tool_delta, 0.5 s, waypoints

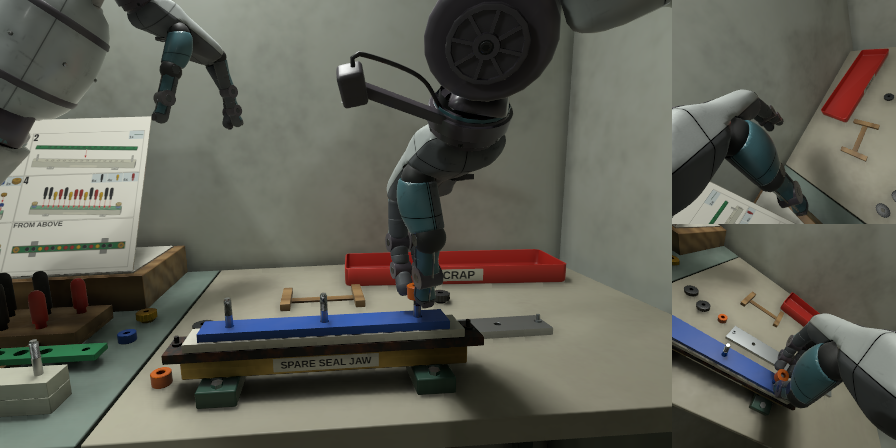R 84 137 403, 1 100 0, -5 0 100, 14, tips 21 40 153, 34 76 155, 9 74 153. L -216 -70 660, 0 100 0, -53 0 -85, 119, tips 21 13 152, 30 -130 154, 6 -130 154. Base. Camera 242, -1 17 98, 100 3 0

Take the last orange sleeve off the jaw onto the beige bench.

R439507480500500500486t501509498i499495498m500497500 L499501500 B500500500
